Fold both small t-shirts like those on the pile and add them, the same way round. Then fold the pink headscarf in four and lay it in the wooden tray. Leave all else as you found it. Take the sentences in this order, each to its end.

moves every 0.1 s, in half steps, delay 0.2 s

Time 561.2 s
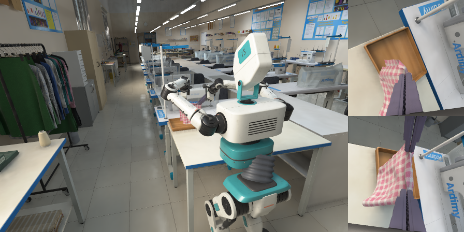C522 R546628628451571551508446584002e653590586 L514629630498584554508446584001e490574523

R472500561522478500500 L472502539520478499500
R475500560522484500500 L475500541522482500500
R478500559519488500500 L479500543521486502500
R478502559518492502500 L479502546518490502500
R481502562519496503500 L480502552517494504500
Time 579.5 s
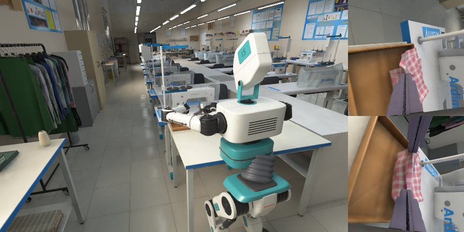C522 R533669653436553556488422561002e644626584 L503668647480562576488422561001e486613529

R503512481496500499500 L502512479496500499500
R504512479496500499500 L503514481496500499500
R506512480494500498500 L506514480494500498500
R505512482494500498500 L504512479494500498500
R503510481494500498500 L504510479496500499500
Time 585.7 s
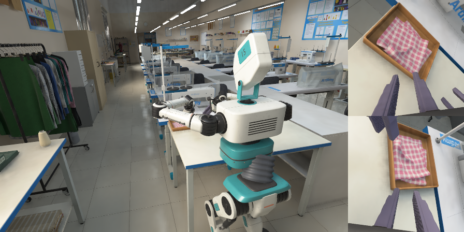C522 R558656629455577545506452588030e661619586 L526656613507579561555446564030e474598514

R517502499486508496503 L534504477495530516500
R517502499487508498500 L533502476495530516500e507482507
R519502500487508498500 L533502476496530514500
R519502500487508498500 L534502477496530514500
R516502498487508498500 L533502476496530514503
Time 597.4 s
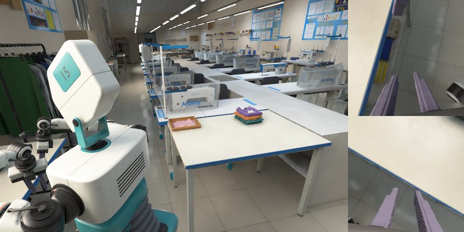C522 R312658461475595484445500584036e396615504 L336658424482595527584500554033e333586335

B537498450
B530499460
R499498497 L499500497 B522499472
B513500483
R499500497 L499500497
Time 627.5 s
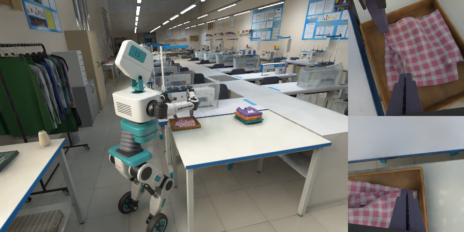C522 R534682671500600510600500494002e530616590 L501681663543590498494500400002e403603691

R500510500 L501508503500500500506
R500504500 L499502504500500500511
L499500504
L499500504500500500513
L500500507
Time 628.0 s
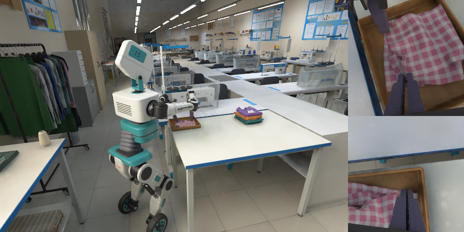C522 R535685671501600510600500494002e530618590 L501685664543590498494500400006e404605691

L500500507500500500520
L500500507
L502500508500500500506
L502500508
L501500506
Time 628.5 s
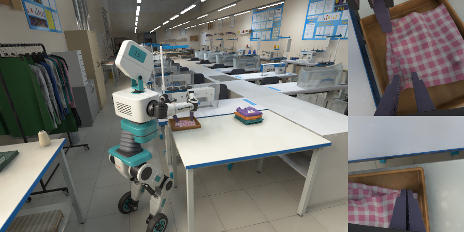C522 R535685671501600510600500494002e530618590 L501685666543590498494500400032e403605691

L499500504
L499500504
L499494502e497492501
L497486498e494488501
L493474496e489482502
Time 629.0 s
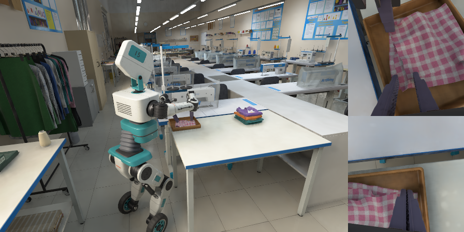C522 R535685671501600510600500494002e530618590 L501684668543590498494500400032e403606691

L492464494e490476501
L488460492500496500500e487476501
L486460488500492500500
L484456485500490500500
L481456478500488500500
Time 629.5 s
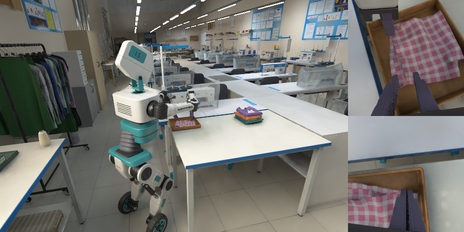C522 R535685671501600510600500494002e530619590 L499676666544590498496500400032e400601691

L477452473500486500500
L477454473499488502500
L485472483499492502500
hold
hold
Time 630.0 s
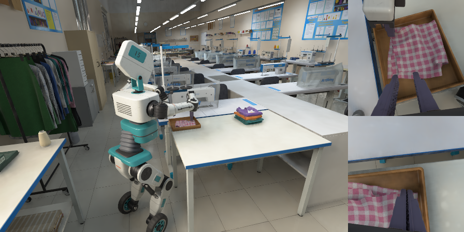C522 R535685671501600510600500494002e530619590 L494663660544590503507500400032e398593691

hold
hold
R500504500
R500508500
R500510500
R500508500
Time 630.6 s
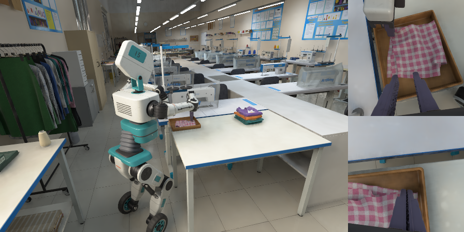C522 R535685671501600510600500494002e530619590 L493663659543590503508500400032e398593691

hold
R500508500500500500500
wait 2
R498506503500496500500
R493506507500494500500
R492506509500492500500
R492506509500492500500
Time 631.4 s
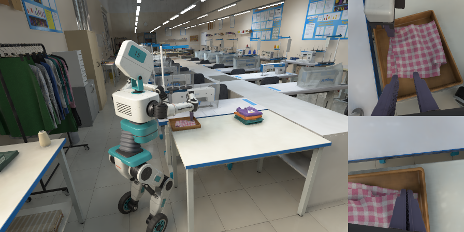C522 R535686672501599510600500495002e530619590 L493663659543590503508500400032e398593691

R489506509500492500500
R489506509499492502500
R489506509499490502500
R491506511500492500500
R491506511502492501500
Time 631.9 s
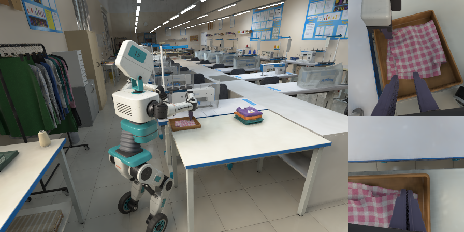C522 R533686674500599510600499502002e527619592 L493663659543590503508500400032e398593691

R490506508502492501500
R490506508500492500500
R490506508500492500500
R494506506499494502500
R496506502
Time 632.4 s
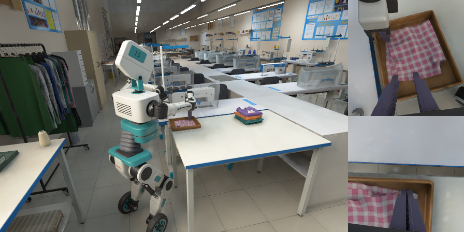C522 R530686676499599511599500510002e525618594 L493663659543590503508500400032e398593691

hold
hold
R497504501500500500510
R497502501500500500508
R500500500
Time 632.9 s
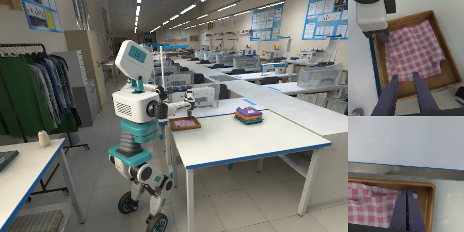C522 R530686677499599510599500513002e524618595 L493663659543590503508500400032e398593691

R503500499500500500504
R506500502
R509500501500500500510
R506500502
R507500500500500500516
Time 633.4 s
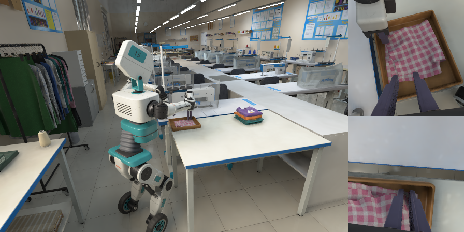C522 R530686677499599510599500512012e524618595 L493663659543590503508500400032e398593691

R506500502
R506500502500500500507
R504496501
R503490499
R502484497
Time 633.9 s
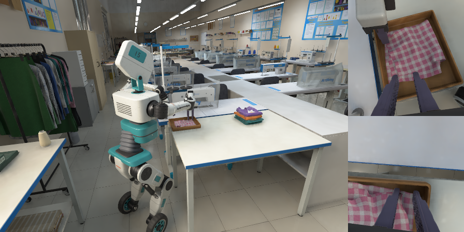C522 R532685677499599510599500513029e523618596 L493663659543590503508500400032e398593691

R502478497500500500507
R504472493504498501500
R507468490509496501507
R513462484512494503500
R517456478512494503507
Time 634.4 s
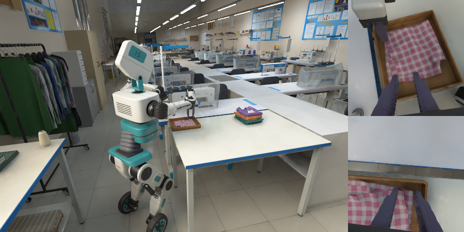C522 R532681677499599511599500513036e526616594 L493663659543590503508500400032e398593691

R523450469512494503500
R526444464512494503507
R531438460512494503500
R529438459512494503500
R519462472
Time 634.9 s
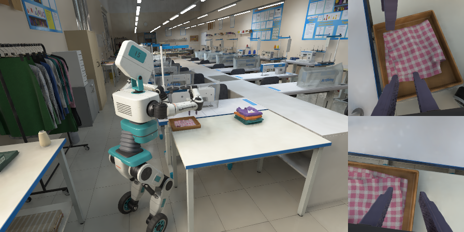C522 R538667669496597523598500519057e539613579 L493663659543590503508500400032e398593691

R507488490502498501500
hold
hold
R496492473498498499509 L491488489501496503513
R490484446498494499518 L483478479499492504525
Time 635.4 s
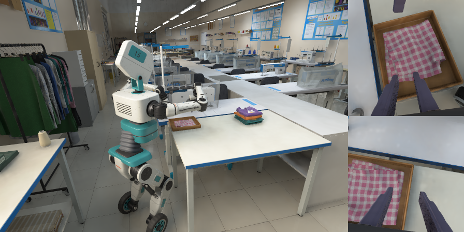C522 R542659664494595529598500522057e544611571 L493663659543590503508500400032e398593691

R491478434497492501500 L482474473498490506500
R490480436497490501527 L480476475497490508537
R489480437497490501500 L479474477498490506500
R488480435497492501535 L479474474498490506523
R490480436497492501500 L479474474498490506500e509470489
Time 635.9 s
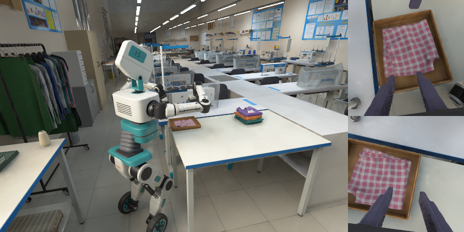C522 R541655652493596528597499526057e549611560 L490659655540592505514500401047e399588690

R490480436497492501534 L480476475500490507512
R490480436497490501500 L480476475499490509500
R490480436497490501508 L480476475497490508512
R490480436497492501500 L479474477498490506500
R490480436497492501509 L480474475498492506512
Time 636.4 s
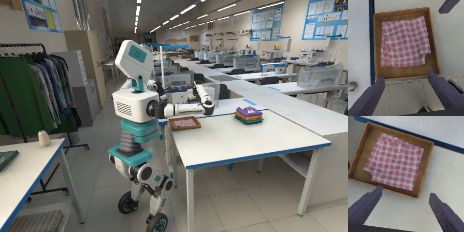C522 R538649633491596526594499535102e552609545 L484651647533594508525500403093e402581687

R490480436497492501500 L480476475498492506500
R490480436497492501509 L480474475498490506511
R490480436497492501500 L479474474497490508500
R491482441497492501500 L482476476497490508500
R494488465497494501500 L489486488499494504500
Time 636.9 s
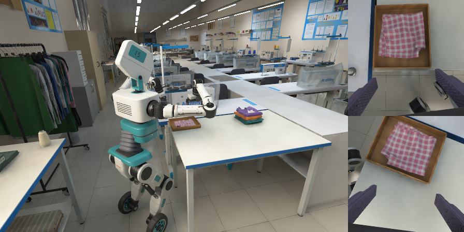C522 R535643615490597524591499542128e552608531 L478644641527596509533500406128e404575684

R498496489
hold
hold
hold
hold
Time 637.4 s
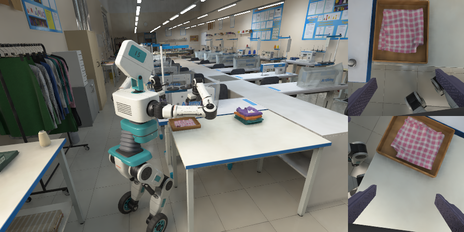C522 R533641607489597522589500546128e551607525 L475641637523597510538500407128e405572682

hold
hold
hold
hold
hold
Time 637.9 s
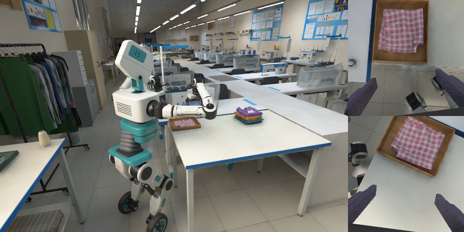C522 R533641607489597522589500546128e551607525 L475641637523597510538500407128e405572682

hold
hold
hold
hold
hold
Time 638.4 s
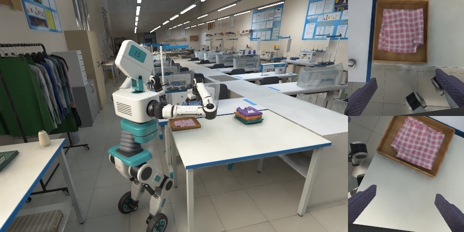C522 R533641607489597522589500546128e551607525 L475641637523597510538500407128e405572682

done
